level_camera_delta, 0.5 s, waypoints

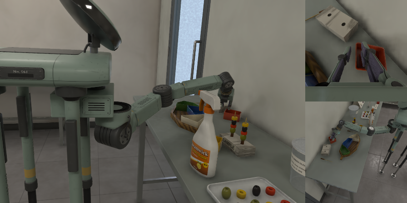R 471 404 1441, 28 73 62, 91 0 -42, 28. Base. Camera 1416, 1 27 96, 100 -5 0

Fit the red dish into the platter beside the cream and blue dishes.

R500538500 B500500500
